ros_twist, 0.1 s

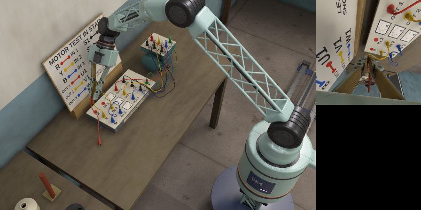R 271 -874 941, 64 10 -76, -16 99 -1, 9. Base. Camera 1029 17 2281, -51 -35 -78, -55 83 -1

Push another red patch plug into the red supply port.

twist: {linear: {x: 0.002, y: 0.025, z: -0.104}, angular: {x: 0.00, y: 0.00, z: 0.00}}
gripper: {position: 0.000}
cmd_vel: {linear: {x: 0.000, y: 0.000}, angular: {z: 0.00}}
